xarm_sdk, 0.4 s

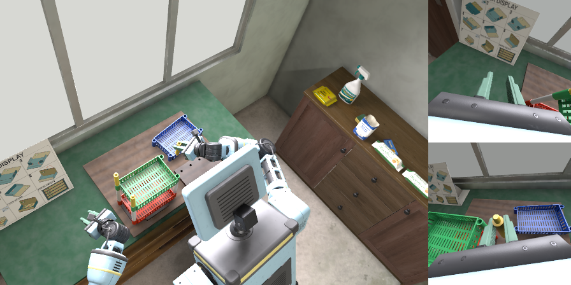R 596 -102 1092, 77 28 -57, 34 -94 0, 18. L 554 387 1054, 79 21 -57, 25 -97 -1, 30. Base. Camera -17 516 2545, 31 -44 -84, -64 -75 16
right.set_servo_cartesian([595.9, -102.4, 1091.9, 179.9, -55.0, 19.8])
right.set_gripper_position(137)
left.set_servo_cartesian([554.0, 387.4, 1054.0, -179.3, -54.9, 13.7])
left.set_gripper_position(232)
base.move(0.0, 0.0, 0.0)

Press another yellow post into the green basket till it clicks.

right.set_servo_cartesian([609.8, -41.5, 1142.7, 180.4, -55.5, 20.8])
right.set_gripper_position(0)
left.set_servo_cartesian([553.9, 387.3, 1054.0, -179.4, -54.9, 13.7])
base.move(-0.1, 0.1, 0.0)
